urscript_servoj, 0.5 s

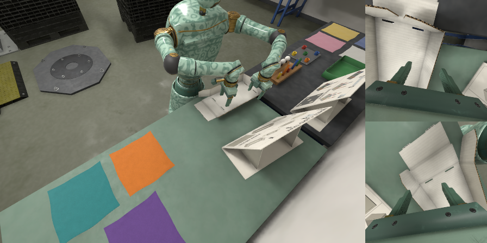R joints 115 19 -101 90 131 -100 23, 533 -58 103, -1 0 -100, -97 23 1, 77. L joints 102 32 -89 90 127 -112 10, 556 157 76, -5 0 -100, 99 10 -5, 71. Torso joints 214. Base. Camera 1005 -571 818, -51 26 -82, 45 89 0
servoj([1.9991, 0.3327, -1.7575, 1.5708, 2.2925, -1.7438, 0.4056]) # right
rq_move(77) # right
servoj([1.7838, 0.5627, -1.5493, 1.5637, 2.2248, -1.9567, 0.1697]) # left
rq_move(90) # left
set_torso([0.214])
set_base([0.000, 0.000, 0.0000])

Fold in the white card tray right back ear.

servoj([1.9552, 0.3963, -1.7174, 1.5329, 2.2780, -1.7981, 0.0772]) # right
rq_move(87) # right
servoj([1.7092, 0.5606, -1.5487, 1.5612, 2.1322, -1.8990, 0.1389]) # left
set_torso([0.215])
